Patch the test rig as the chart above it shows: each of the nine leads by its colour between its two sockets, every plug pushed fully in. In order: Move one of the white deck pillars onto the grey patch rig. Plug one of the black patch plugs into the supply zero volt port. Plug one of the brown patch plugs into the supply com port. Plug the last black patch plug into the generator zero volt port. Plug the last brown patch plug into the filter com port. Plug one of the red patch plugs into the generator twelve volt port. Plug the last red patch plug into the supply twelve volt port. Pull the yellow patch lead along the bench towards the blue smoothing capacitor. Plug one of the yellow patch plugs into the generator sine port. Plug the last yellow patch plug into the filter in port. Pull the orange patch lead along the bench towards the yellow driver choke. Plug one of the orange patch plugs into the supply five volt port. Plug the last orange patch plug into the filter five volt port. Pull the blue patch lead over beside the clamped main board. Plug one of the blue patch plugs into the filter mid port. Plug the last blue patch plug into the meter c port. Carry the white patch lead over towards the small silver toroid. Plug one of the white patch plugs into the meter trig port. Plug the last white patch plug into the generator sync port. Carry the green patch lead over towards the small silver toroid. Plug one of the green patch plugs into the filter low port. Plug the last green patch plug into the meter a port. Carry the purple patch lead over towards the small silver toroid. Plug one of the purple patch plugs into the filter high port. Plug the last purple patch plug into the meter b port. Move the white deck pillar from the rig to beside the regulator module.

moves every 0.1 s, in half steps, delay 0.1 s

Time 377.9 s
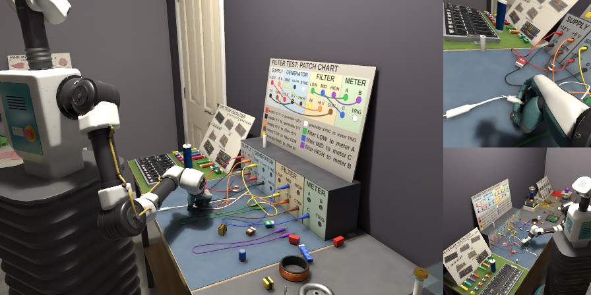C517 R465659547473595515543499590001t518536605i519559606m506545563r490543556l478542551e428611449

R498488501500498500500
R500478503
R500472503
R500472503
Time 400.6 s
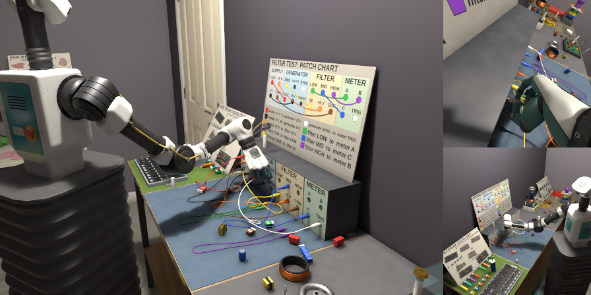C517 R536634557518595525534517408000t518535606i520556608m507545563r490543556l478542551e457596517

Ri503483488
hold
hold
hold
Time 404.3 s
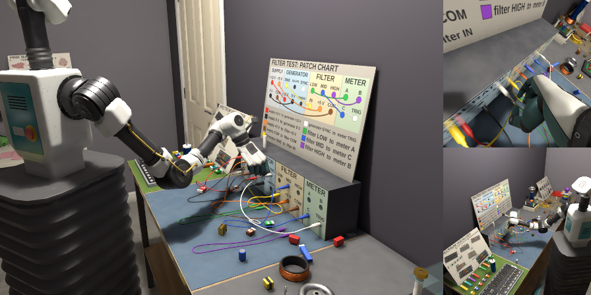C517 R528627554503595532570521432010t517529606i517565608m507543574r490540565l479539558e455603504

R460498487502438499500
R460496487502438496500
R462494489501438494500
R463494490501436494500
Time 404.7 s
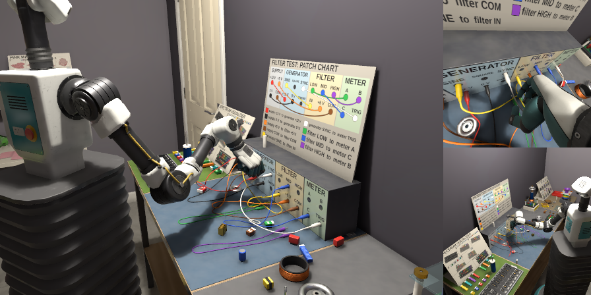C517 R520627552491595531592519467010t517529606i517565608m507543574r490540566l478539560e454607488

R464494492501438494500
R464496492502438493500
R464498495504438495500
R464502495503438498500
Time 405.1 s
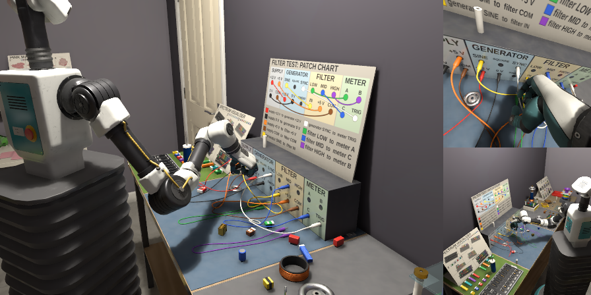C517 R513627550483595526598515509010t517529606i517565608m507543574r490540566l478539560e456605471

R464504492503438500500
R463506490504438502500
R462510486504438505500
R461514481502438506500
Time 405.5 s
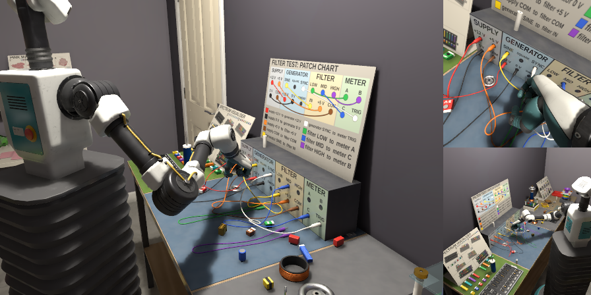C517 R505628547474595518585514550010t517529606i517565608m507543574r490540566l478539560e463595455

R459516475501438504500
R459518471501438504500
R458522467500438503500
R457524465500438503500
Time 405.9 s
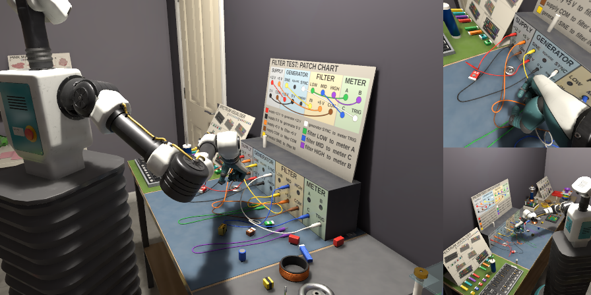C517 R497632542466594505556516581010t517529606i517565608m507543574r490540566l478539560e471580444

R455524463501438502500
R455524463504438499500
R454524462506438498500
R453524463509438496500
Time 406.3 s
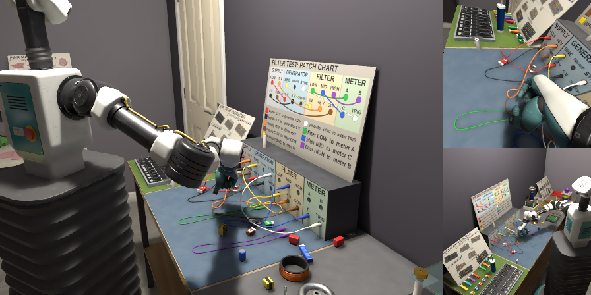C517 R488637533466594492517515597010t517529606i517565608m507543574r490540566l478539560e475569440

R453524463512440496500
R454526464515442496500
R457528469516446498500
R466530478514458499500
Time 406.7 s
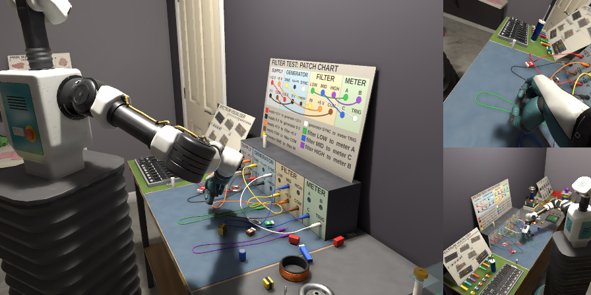C517 R479643526473596488477506597010t517529606i517565608m507543574r490540566l478539560e476565439

R473530487510470500500
R485520494504484499500
hold
hold
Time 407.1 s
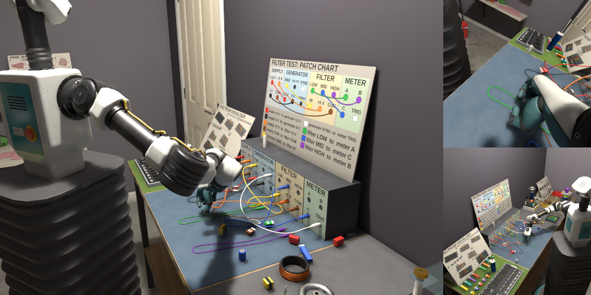C517 R475648523475596489460500592010t517529606i517565608m507543574r490540566l478539560e472573438

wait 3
R500498503
hold
R500498503
hold
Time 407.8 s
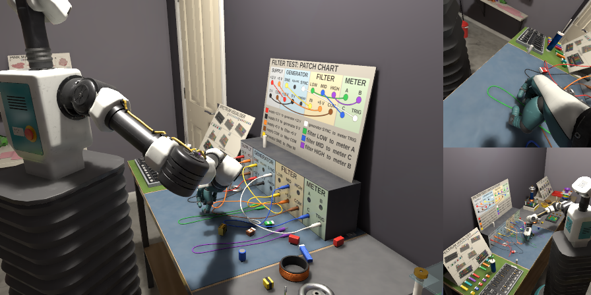C517 R475648523476596489460500592010t517529606i517565608m507543574r490540566l478539560e471573438

hold
hold
R480522493502502499500
R462546486
R462552486
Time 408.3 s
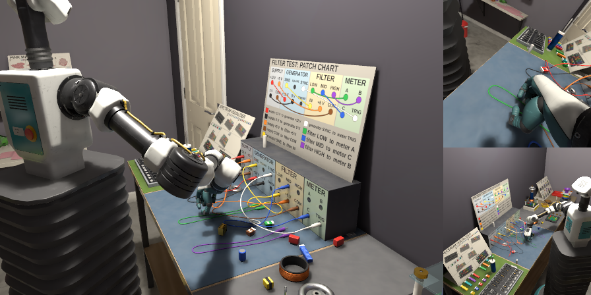C517 R473651522476596490461500592010t517529606i517565608m507543574r490540566l478539560e471574438

R478538494
R492526499
R497518502
R500508503
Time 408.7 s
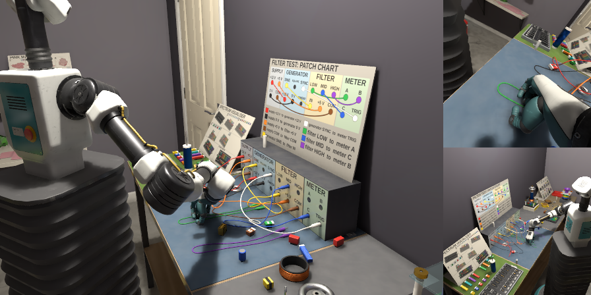C517 R469659520476597490461500592010t517529606i517565608m507543574r490540566l478539560e462583436

hold
hold
Rt500504500i501495500
hold
hold
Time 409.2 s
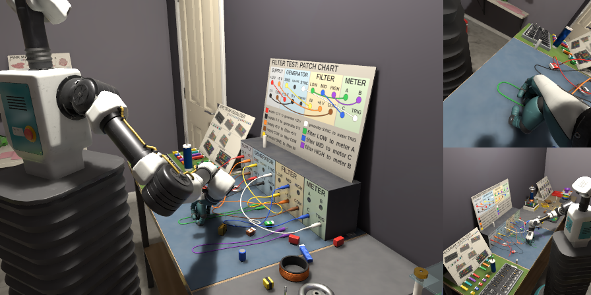C517 R469659521476597490461500592010t518529606i518565608m507543574r490540566l478539560e462585437

Rt499503501i500495501
hold
Rt499498501i500495500
Rt500496500i501495500
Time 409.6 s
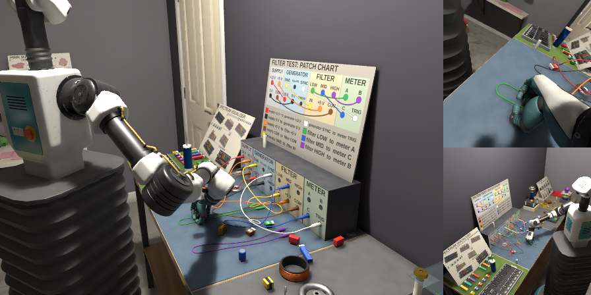C517 R469659521476597490461499592003t518534606i518559608m507543574r490540566l478539560e462585437

Ri501494500
hold
R500500497i500495500
Ri501495499
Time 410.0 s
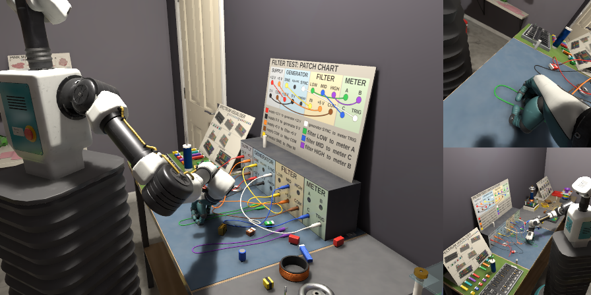C517 R469659521476597491461499592003t518531606i519554608m507543574r490540566l478539560e462585437

R499502498i501495499
Ri500499499
Rt500503500i500498499m500500499r500501498l501500499
Rt500504500m500500497r500500497l501500497
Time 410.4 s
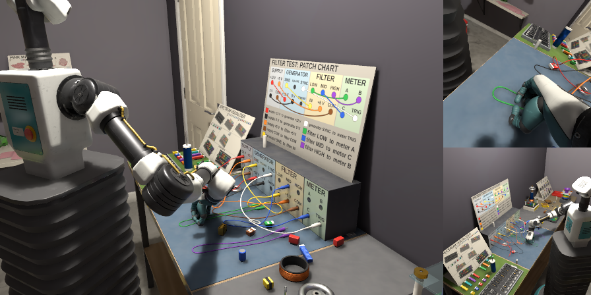C517 R469659521476597490461499592002t518530606i520550607m507543574r490540566l478539560e462585437

Ri500498499
R500500500t500503500i500497499m500500497r500500497
Rm500500497r500500497l500500498
Rt500502500i501497499m500500497l500500498
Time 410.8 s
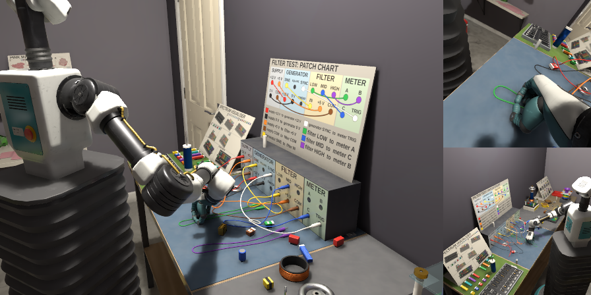C517 R469659521476597490461499592000t518534605i520548606m507543571r490540563l479539557e462585437

R498502501t500503499i501497498m500500497r500501498l500501498
Rm500500497r500501498l500501498
hold
R498500501r500501499
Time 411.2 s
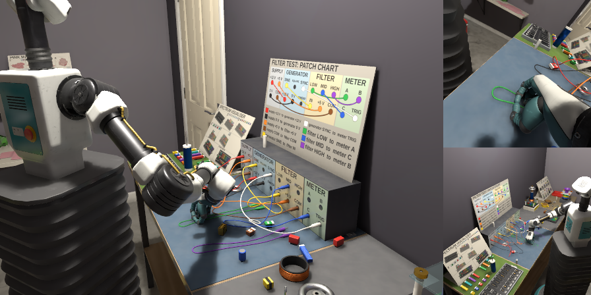C517 R469659521476597490461500592000t518535605i521548606m507544567r490541560l479540554e462585437

Ri500496498
hold
hold
hold
hold
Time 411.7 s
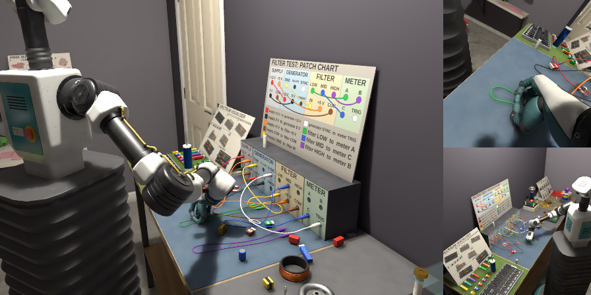C517 R469659521476597490461500592000t519535606i522547606m507544566r490541559l479540554e462585437

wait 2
R491494502497502502500
R486484501496502505500
R478470504495500506500t499503499
R475460506493498508500t500502500i499499500
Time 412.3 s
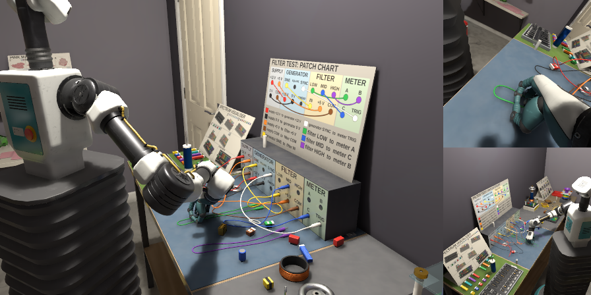C517 R468658521474596489462500592000t518536606i521546606m507544566r490541559l479540554e462584437

R466448508492496509500m500500501l500500501
R459440508492494509500r500500501
R447432512489492508500i500499499
R441426514488490511500t500502499m499500501
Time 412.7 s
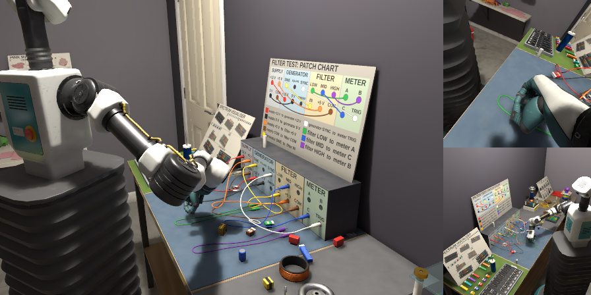C517 R461648521469594483459503591000t518536606i520546607m507544567r490541560l478540554e467578436

R441424518487492512500
R461446514492494509500i500502500
Rt501503499i500501500
Ri500500499
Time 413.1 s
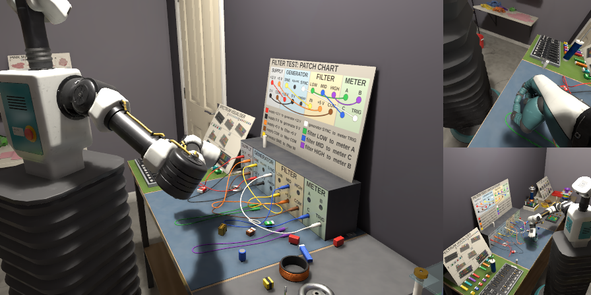C517 R451635524465590475454507588000t517536606i520548607m506544568r490541560l478540555e470575438

Ri500500499m500500499r500500499l501500499
R495494504t500501499l501500500
R488480507498498504500m501500500r499500500
R478460514498496507500i500499500m500500501
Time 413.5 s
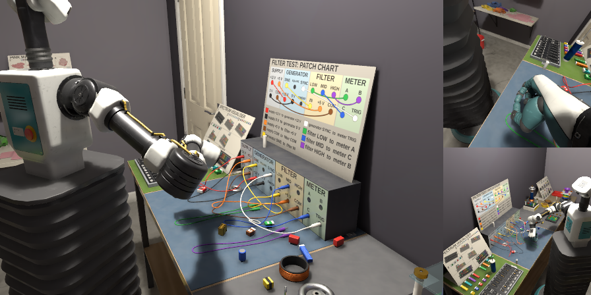C517 R451635524464590475454507588000t518537606i520549606m506544567r490541560l479540554e470575438

R468438524496494511500r500500501
R461422531495494514500
R459414535496496515500
R459412535499496516500
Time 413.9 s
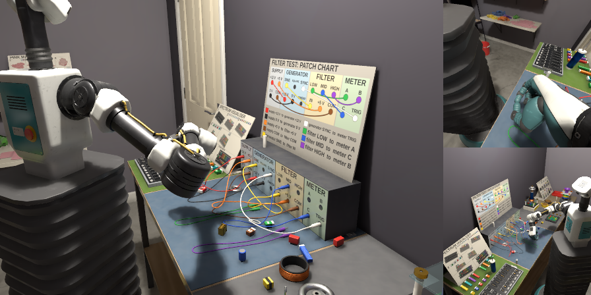C517 R444622528459586471450505586000t517537605i520549607m506544568r490541560l479540555e472576442

R465410536499498518500
R471408534499498518500
R481406531499498516500
R491404529498498511500
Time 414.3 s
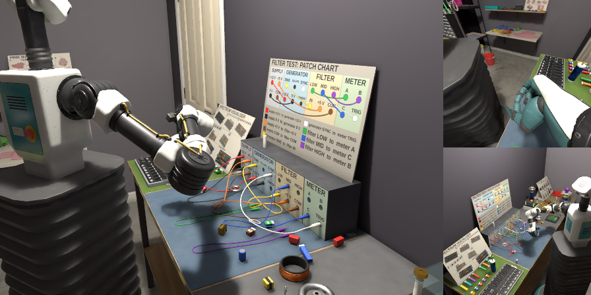C517 R438604534450581470448500586000t517537605i520549607m506544568r490541561l479540555e475578449

R503402525498498504500
R511400522498500497500
R516400518500502490500
R518402514502504489500
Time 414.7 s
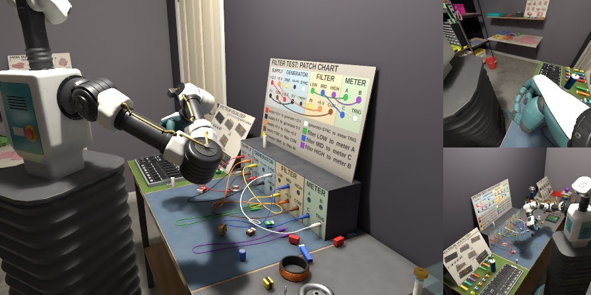C517 R439585538450581469448500585000t517537605i520549607m506544568r490541561l479540555e481575458

R522400509504508485500
R523402508504512482500
R525406504505514479500
R524412502506516478500
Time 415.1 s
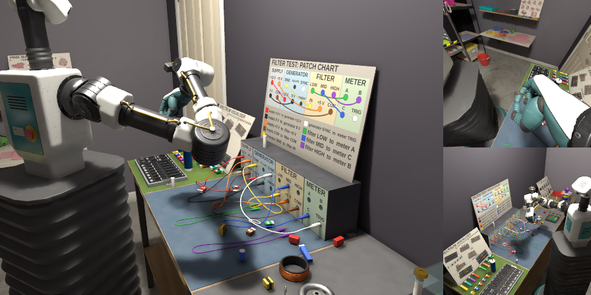C517 R444566540457587474453504588000t517537605i520549607m506544568r490541561l479540555e487564463

R523424501507516480500
R518438501507514482500
R512454503506510488500
R508468504506508491500
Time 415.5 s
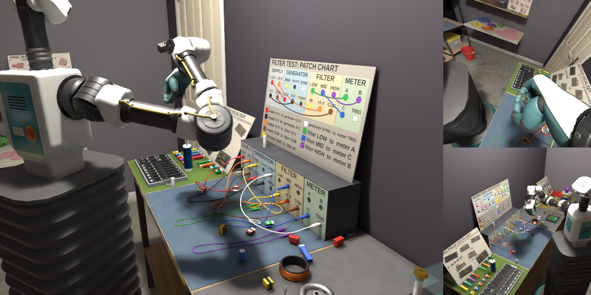C517 R449553540467593482463505593000t517537605i520549607m506544568r490541561l479540555e490555464

R502482503
hold
hold
hold
hold
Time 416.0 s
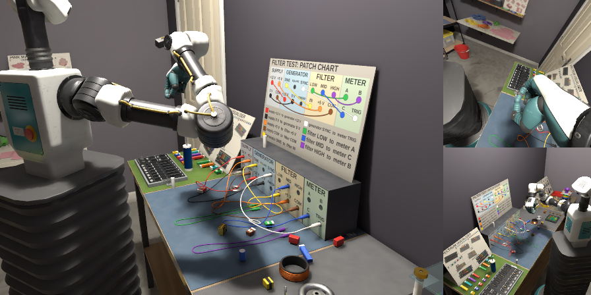C517 R450550540470594485466504594000t517537605i520549607m506544568r490541561l479540555e490553465

hold
R495498504
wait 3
Ri500500499
Rt500498500i499505500m500500502r500500502l500500502
Rt500494501i498512501
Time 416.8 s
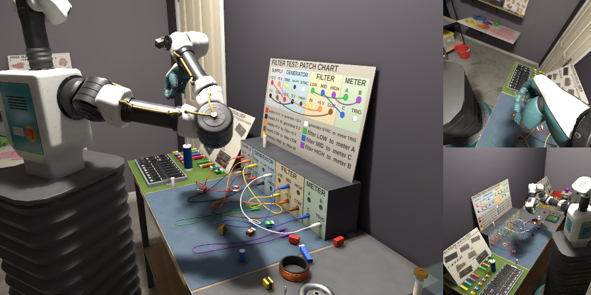C517 R450550540469594485466504594000t517537605i520550607m506544568r490541561l479540555e490553465

Rt500492501i498515501m500500502
Rm500500502r500500502l500500502
Rm500500502
Rm500500502r500500502l500500502
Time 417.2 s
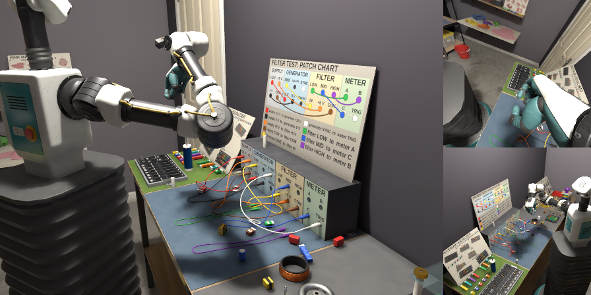C517 R450550540469594485466504594010t517529606i518564607m506543571r490541563l479540557e490553465

Rm500500502r500500502
R498506504m500500502l500499501
R502534509497498502500m500500502r500499501
R507568510494496502500
R513594510494494502500l501500501
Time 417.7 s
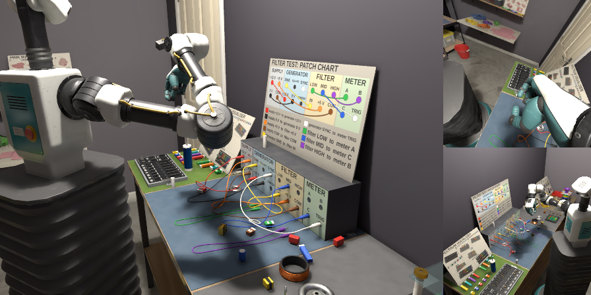C517 R450553541469594484465505594011t517529606i518565607m506543573r490541565l478539559e490554464

R515608506494492499500
R515612504494492499500
R517612503496492498500
R520612503499494496500
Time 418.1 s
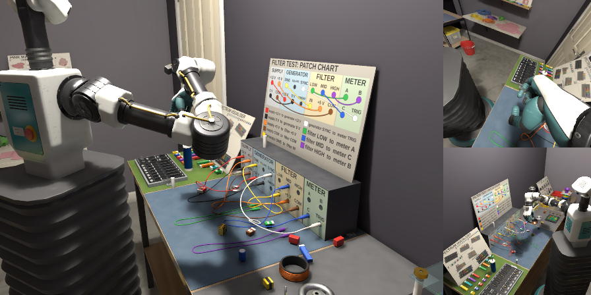C517 R454574541469592478460508591011t517529606i518565607m506543574r490540566l479539560e487559458

R522612503500494493500
R525610504
R527610503
R525612497502498499500
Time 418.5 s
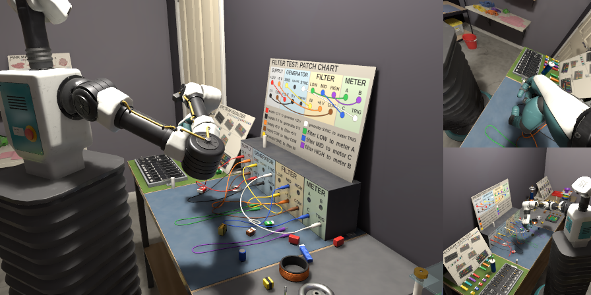C517 R458597541472593476457510590011t517529606i518565607m506543574r490540566l479539560e481573456

R519610486504498499500
R516608471507500502500
R517604455510502503500
R522598442511504502500
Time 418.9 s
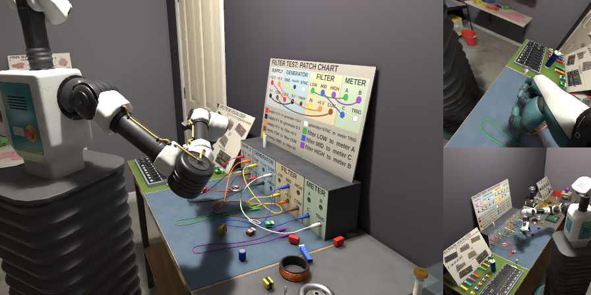C517 R463619539471593478456507590011t517529606i518565607m506543574r490540566l479539560e473582451

R524590435512504496500
R531582437511506492500
R530574446510506490500
R523562463507506490500
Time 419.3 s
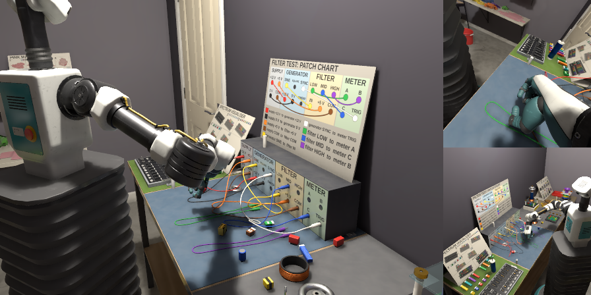C517 R468638526472595486459501591011t517529606i518565607m506543574r490540566l479539560e476567439

R512546479
R504524492
hold
hold
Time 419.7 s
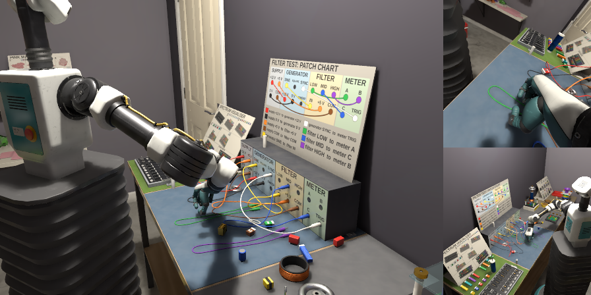C517 R472648521475596490461500592011t517529606i518565607m506543574r490540566l479539560e474567436

hold
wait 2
R501496502
hold
hold
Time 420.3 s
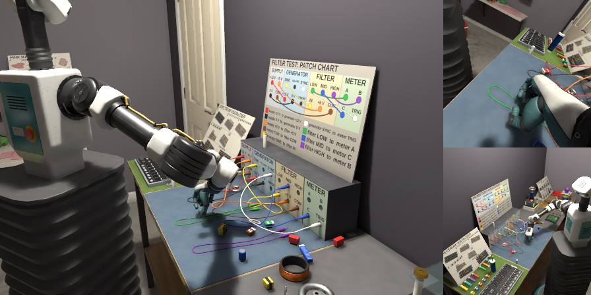C517 R472648521476596490461500592011t517529606i518565607m506543574r490540566l479539560e474567436

hold
R480524493500504497500
R464546485500508497500
R462552486
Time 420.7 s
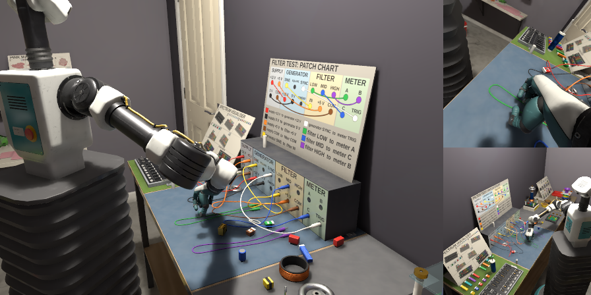C517 R470651520476597490463500593011t517529606i518565607m506543574r490540566l479539560e473568436

R478538494
R490526500
R497518502
hold
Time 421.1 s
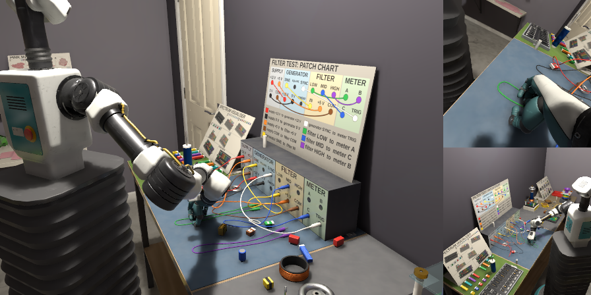C517 R466659518476597491464500593011t517529606i518565607m506543574r490540566l479539560e463579433

R500502503
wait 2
Rt499504501i500496501
hold
Ri501495500
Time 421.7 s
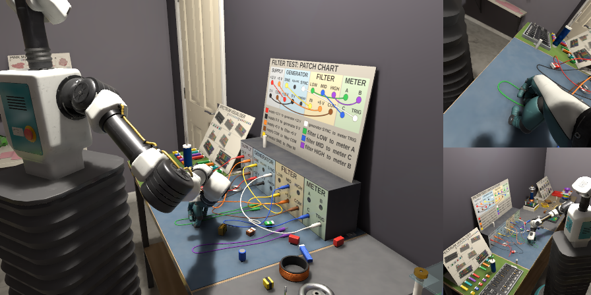C517 R466659518477597491464500593010t518529606i518565607m506543574r490540566l479539560e462580433

R500502500t500503500i501495500
Ri500495500
R500500500t500498500i500495500
Rt500496500i500495500
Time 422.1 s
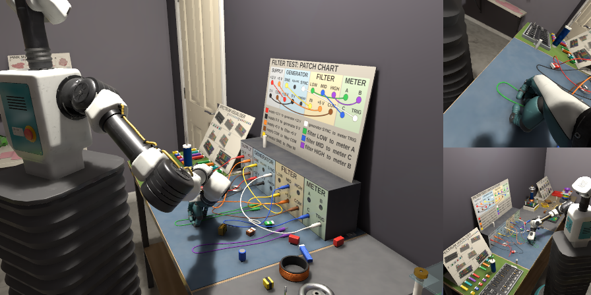C517 R466659518476597491464500593003t518533606i518560608m506543574r490540566l479539560e462580433

Ri501495500
R498502501i501495500
Ri501495500
Ri500495500
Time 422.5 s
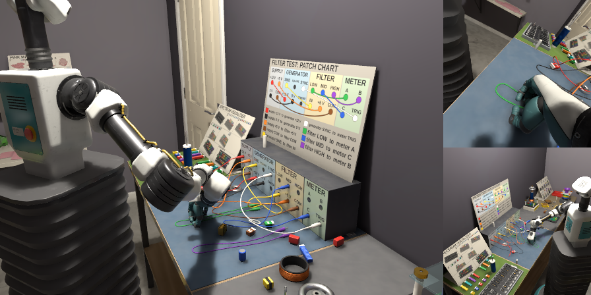C517 R466659518476597491464500593005t518530606i519555608m506543574r490540566l479539560e462580433

Ri500495499
Ri500495499
Ri500499500
Rt500503500i500498499m500500499r500500499l500500499
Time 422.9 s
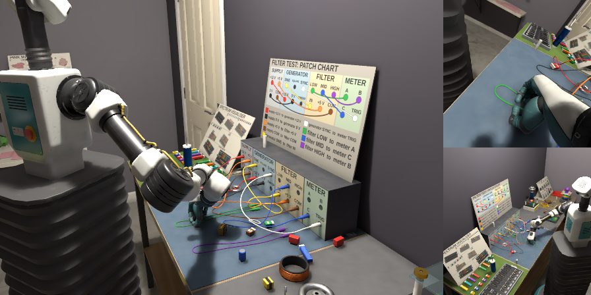C517 R466659518476597491464500593002t518530606i519551608m506543574r490540566l479539560e462580433

Rt500504499i500498498m500500497r500500497l500500497
hold
Ri500497499m500500497r500500497
R500500500t500502500m500500497r500500497l500500498
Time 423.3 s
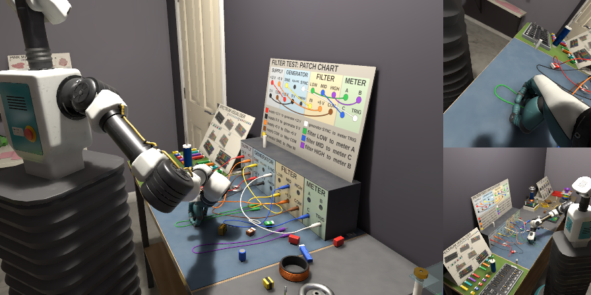C517 R466659518476597491464500593000t518533605i520549606m506543572r490540563l479540557e462581433

Rm500500497l500500498
R500502500t500502500i500498499m500500497l500500498
Rt500502500i500497499r499501498l500501498
Rm500501498
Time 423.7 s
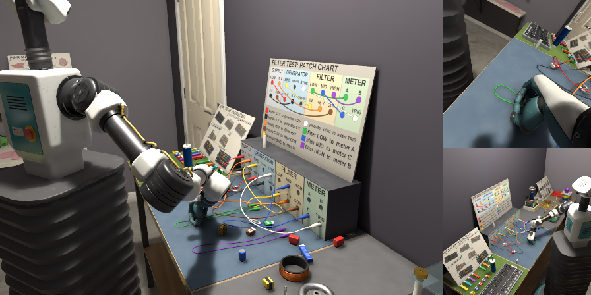C517 R466659518476597491464500593000t518535605i520548607m506543568r491540560l479540555e462581433

Rt500502500
R500502500i501496498r500501499
R500500500
hold
Rt500502499
